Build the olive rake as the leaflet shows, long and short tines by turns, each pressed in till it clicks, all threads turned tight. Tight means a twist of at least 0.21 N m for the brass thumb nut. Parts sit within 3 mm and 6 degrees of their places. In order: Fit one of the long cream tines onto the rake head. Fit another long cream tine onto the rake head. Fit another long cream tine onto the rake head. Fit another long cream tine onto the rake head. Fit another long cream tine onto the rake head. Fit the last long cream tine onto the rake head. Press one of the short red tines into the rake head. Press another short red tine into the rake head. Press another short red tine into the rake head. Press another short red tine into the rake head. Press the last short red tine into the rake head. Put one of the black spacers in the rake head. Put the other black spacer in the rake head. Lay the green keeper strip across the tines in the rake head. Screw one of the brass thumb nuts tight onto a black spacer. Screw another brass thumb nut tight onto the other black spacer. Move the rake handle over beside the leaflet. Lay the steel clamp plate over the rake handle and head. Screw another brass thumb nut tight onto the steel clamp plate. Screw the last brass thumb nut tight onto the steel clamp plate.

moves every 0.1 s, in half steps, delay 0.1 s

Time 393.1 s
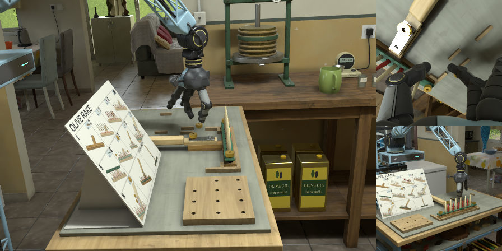C520 R500620601500600499430500571039t500468676i530624657m500530678r470622659e431471556

R508518578502434499500
R508516571500438500500
R505514555500452500500
R503508539502468499500
R502504519502484499500
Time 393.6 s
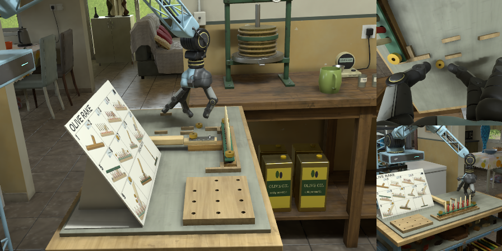C520 R502625619500600499403500524039t500468676i530624657m500530678r470622659e436480561

hold
R500500500
hold
hold
hold
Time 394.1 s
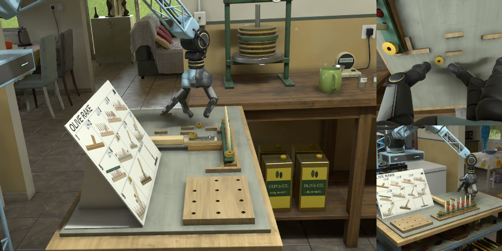C520 R502625621500600500402500520039t500468676i530624657m500530678r470622659e436481561

R500520503
R501540507
R501546507
R500538503
R499526498
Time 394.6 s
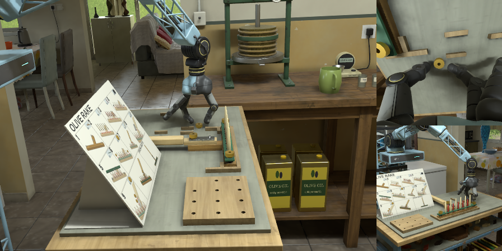C520 R502633622500600500402500520039t500468676i530624657m500530678r470622659e438487563

R499518498
R500510500
hold
hold
Rt500501500r500502498
Rt500504500m500496500
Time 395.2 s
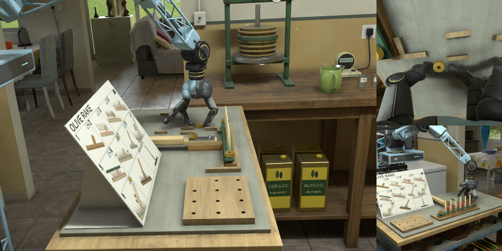C520 R502635622500600500402500520038t500469676i530624657m500530678r470621660e439488564

hold
Rr500503497
Rt500505500
Rm500495500
Rt500505500
Rt500505500m500496500
Rt500505500m500495500
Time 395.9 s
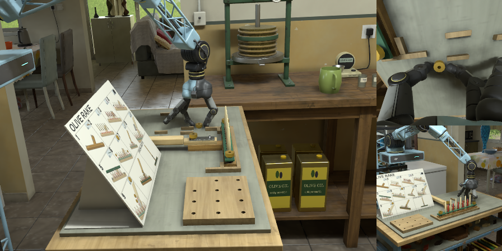C520 R502635622501600500402501520031t500472676i530624657m500526678r470621660e439488564

Rt500506500m500495500
Rt500506499m500495500
Rt500507499m500495500
Rm500500499
Rt500505499m500496499
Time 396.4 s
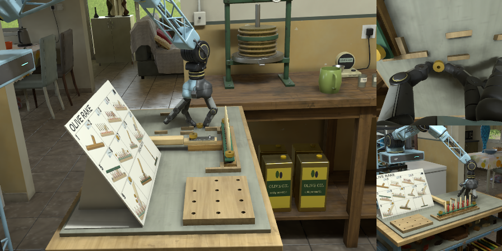C520 R502635622501600500402501520025t500474677i530624657m500522678r470621660e439487564

Rt500508498i500497503m500491497r500501499
Rt500511496i500493506m500484495r500496503
Ri500492507r500493506
Rt500512496i500490508r500492506
Ri500492506r500495504
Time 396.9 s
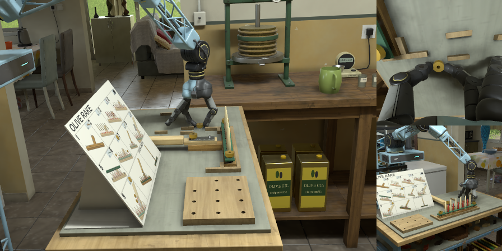C520 R502635622501600500402501520023t500474676i530616664m500520678r470613667e439487564

Ri500493505r500496503
Ri500495503r500496503
R496502501
R496492501i500496502r500498501
R497478500i500494503
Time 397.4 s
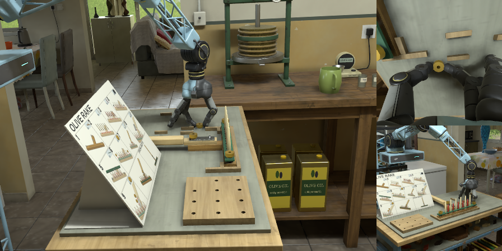C520 R502635622501600500402501520022t500475676i530608670m500520678r470608671e439487564

R500456497t500509497i500493504m500488496
R501444492t500506498i500493504m500492497
R506448459500512500500r500505496
R511458427500524500500t500507498i500497501m500491497
R515470404500532500500m500489496
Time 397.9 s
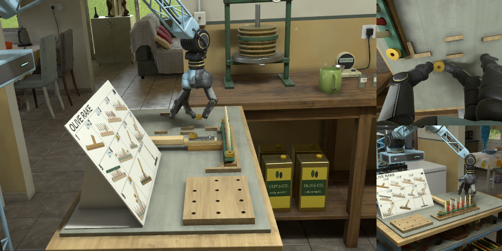C520 R503623614501600500404501529023t500475676i530599675m500521678r470603673e435478558

R514482399501534502500t500508497i500498501m500487495r500505497
R516486398500534500500t500509497i500497501m500486495
R516486398498532501500t500510497m500484495
R514484396498532501500i500497501
R516486398500532500500t500510497
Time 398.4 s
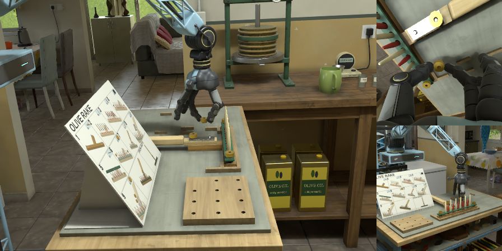C520 R507618586500600500418500557022t500475676i530595676m500521678r470608671e430473545

R514490405500532500500t500509497m500486495
R511498417499530498500t500510497m500485494
R509514447497518500500
R506524475498506501500
R502520493
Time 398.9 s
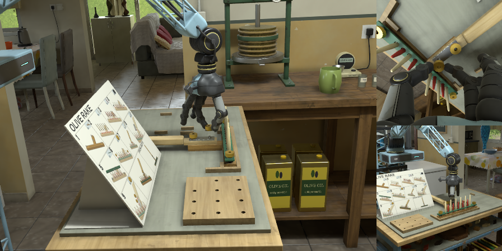C520 R510620568500600499431501573022t500475676i530595676m500521678r470608670e429474537

Rt500507498m500489496
Rt500505499i500501500m500493498
Ri500504498r500502498
Ri500505498r500503498
R500500500i500505497m500492497
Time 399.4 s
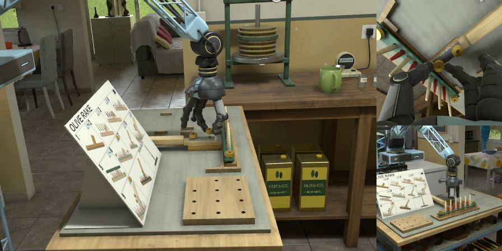C520 R510621568500600499431501572023t500475676i530598675m500521678r470607671e429474537

hold
R500502500i500503499r500504497
hold
hold
hold
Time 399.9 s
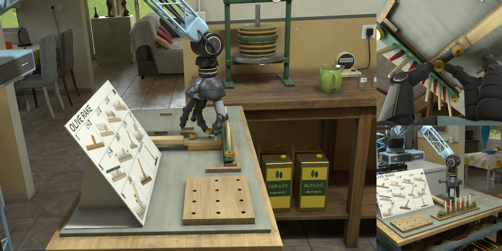C520 R510621568500600499431501572023t500475676i530603673m500521678r470609670e430475537

R499506506i500501499
R497514510
R498516507
R500512503
R500506500
hold
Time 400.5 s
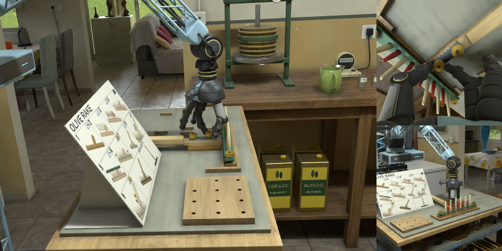C520 R510624569500600499431501572023t500475676i530603672m500521678r470609670e431476538

Rt500506498i500498501m500492498r500503498
Rt500508498i500495502m500490497r500501499
R499502498502506499500t500506498i500496502m500492498
R499504498502536499500t500502499i500501500m500497499r500499500
R500502500501566502500t500499500i500504498m500501500r500498501
R500502500501582502500r500497503
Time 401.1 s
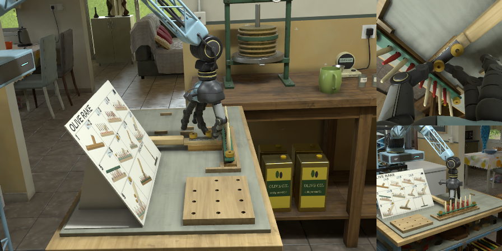C520 R510624569501600500445501584023t500474676i530601673m500521678r470609669e431475541

R500502500500586500500i500501499
R500500500500584500500
R501498502500570500500t500498500m500502500r500501499
R500498500500510500500t500497500m500503500
R497500500500444500500t500497500
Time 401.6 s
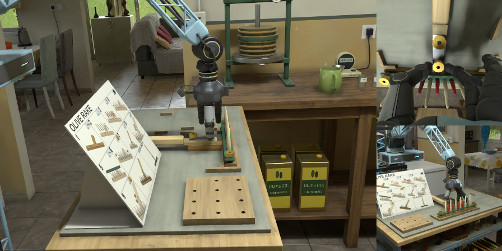C520 R510624569500600500511500599027t500472677i530603672m500522678r470605672e431473549

R497500500500412500500
R499500498500406500500t500503499i500522485m500499500r500520484
R500500500500406500500i500521485m500498500
R500500500500420500500t500507498i500514490m500493498r500516488
R500500500500486500500t500503500i500507494m500498501r500511491
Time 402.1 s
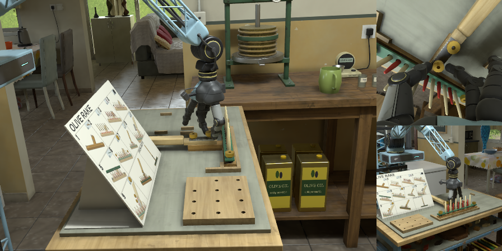C520 R510624569500600500436500577028t500472676i530621660m500523678r470616664e431477538

R500500500500556500500t500502500i500503498m500498500
R501498502500588500500t500504499i500499501m500494498r500502498
R500500500500594500500i500494505r500498502
R500500500500594500500t500502500i500497502m500499500r500498502
R500498500500580500500t500499500i500501499m500503501
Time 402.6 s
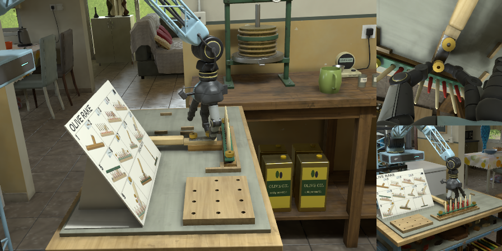C520 R510625569500600500487500599022t500474676i530621660m500520677r470622659e431473547

R498500501500514500500
R497500500500444500500t500499500m500503501
R499500498500412500500t500499499m500503500e497514451
R500500500500406500500t500501500i500502498m500499500r500503497
R500500500500406500500t500504499i500500501m500494498r500502498
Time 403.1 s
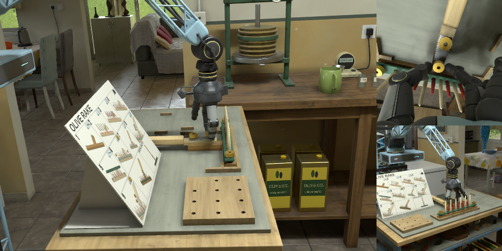C520 R510624569500600500466500594028t500472676i530623659m500524678r470621660e431475541

R500500500500420500500t500508498i500493505m500489497r500498501
R499500498500486500500t500508497m500488496r500494505
R502500499500556500500t500507498i500492506r500492506
R501500502500588500500i500492506r500494505
R500498500500594500500t500505499i500495504m500492498r500497502
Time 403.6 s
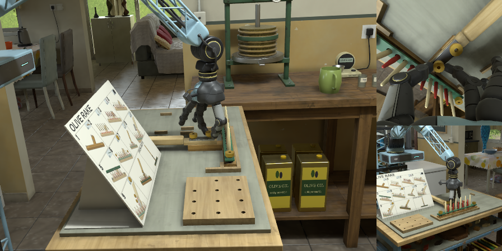C520 R510625569500600500453500588021t500475675i530616664m500520677r470612667e431475542

R500498500500594500500t500502499i500500499m500498499r500503498
R501500502500580500500t500500499i500505496m500501500r500505496
R498500501500514500500t500499500m500501500
R498500501499444498500m500502500
R499500498500412500500t500500499
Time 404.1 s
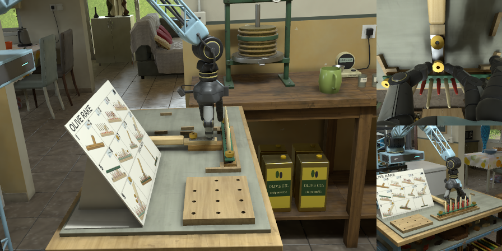C520 R510625569500600500500500600024t500473675i530616663m500521677r470612668e431474546

R500500500500406500500t500499500i500508494r500513489
R500500500500408500500t500503499i500506496m500496499r500513490
R499500498500422500500t500506499i500499502m500491498r500508494
R499500498500486500500t500507499i500492506m500488497r500498501
R502500499500554500500i500492506m500490497r500492506
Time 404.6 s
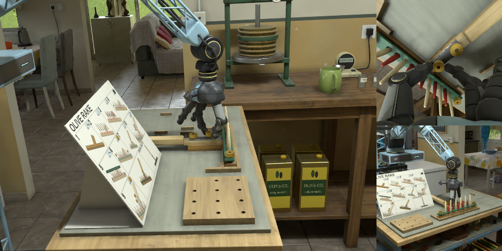C520 R510625569500600500431500572022t500475675i530621660m500520677r470621661e431477538

R501498502500588500500t500506499i500492506m500489497r500492506
R500500500500594500500t500505499m500492498
R500500500500592500500t500502499i500501500m500498499r500502499
R500500500500580500500t500500499i500503497m500501500r500505497
R500500500500516500500t500499500m500501500
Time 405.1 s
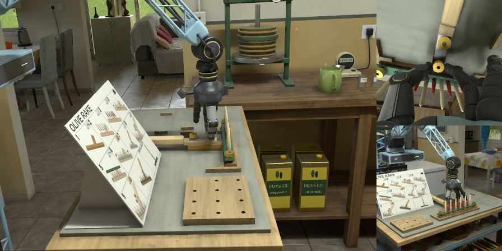C520 R510624569500600500503500600022t500474676i530614666m500520677r470614666e431473548

R500500500500446500500i500502498m500501500
R499500498500412500500t500499500i500501499m500502500
R498500501500406500500i500513489m500500501r500509492
R498500501500406500500t500503500i500512490m500494499r500508493
R499500498500420500500t500506498i500508494m500490497r500503497
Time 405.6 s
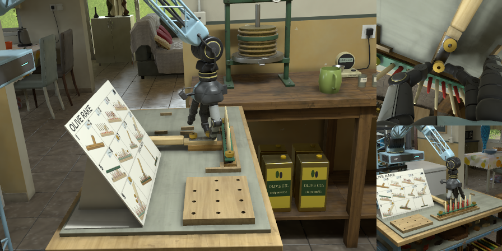C520 R510624569500600500450500586027t500472676i530614666m500522678r470618663e431476539

R500500497500486500500t500508498i500498501m500489496r500496503
R502500499500554500500i500494505r500493506
R501498502500588500500i500492506m500489496r500494504
R501498502500594500500t500505499i500495503m500492498r500498502
R500500500500594500500t500502499i500501499m500497499r500502499
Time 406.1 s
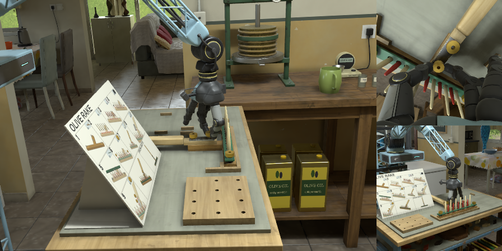C520 R510625569500600500469500595021t500475675i530613667m500519677r470611668e431475544

R500498500499580498500t500500499i500505496m500501500r500504497
R500498500500516500500t500499500m500501500r500502499
R500500500500446500500m500501500r500501499
R499500498500412500500t500500499m500502500
R497500500500406500500t500500501i500509493m500499500r500512490
